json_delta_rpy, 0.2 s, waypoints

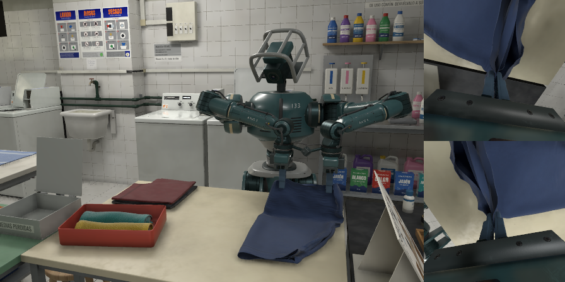R 432 9 952, -1 0 -100, 99 -15 -1, 5. L 452 168 949, 0 0 -100, -99 12 0, 4. Base. Camera 1724 -12 1397, -96 -17 -22, -17 98 -2

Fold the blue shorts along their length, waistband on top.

{"right": {"position": {"x": 26.1, "y": -4.5, "z": 11.1}, "rotation": {"roll": -0.1, "pitch": -0.1, "yaw": 0.0}}, "left": {"position": {"x": 27.0, "y": -3.8, "z": 10.9}, "rotation": {"roll": 0.1, "pitch": -0.2, "yaw": -0.1}, "grip": 0.00}, "base": {"forward": 0.0, "left": 0.1, "turn_left": 0.0}}
